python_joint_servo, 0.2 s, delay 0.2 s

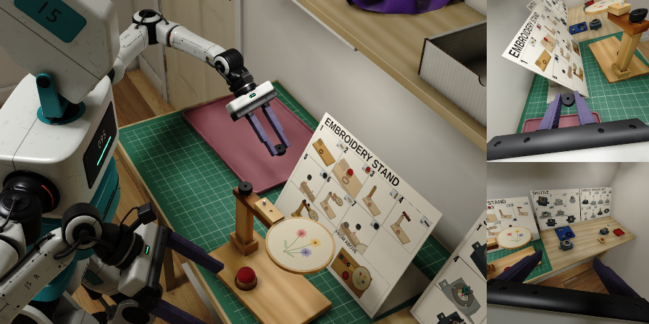R joints 78 91 -40 125 87 -78 -149, 461 -383 345, 76 7 -64, 9 -100 0, 128. L joints 70 82 -70 118 -89 43 -17, 517 268 153, 58 -46 -67, -72 -67 -17, 31. Torso joints 313. Base. Camera 621 -1086 1275, -11 75 -65, 99 14 0
right.servo_j([1.369, 1.587, -0.696, 2.176, 1.526, -1.365, -2.604])
right.gripper.move(0.128)
left.servo_j([1.217, 1.425, -1.227, 2.054, -1.562, 0.754, -0.302])
left.gripper.move(0.031)
torso.move(0.313)
base.move(0.000, 0.000, 0.000)

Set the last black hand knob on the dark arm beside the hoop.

right.servo_j([1.373, 1.581, -0.691, 2.171, 1.527, -1.375, -2.606])
left.servo_j([1.407, 1.286, -1.207, 2.265, -1.817, 0.960, 0.260])
left.gripper.move(0.000)
torso.move(0.311)
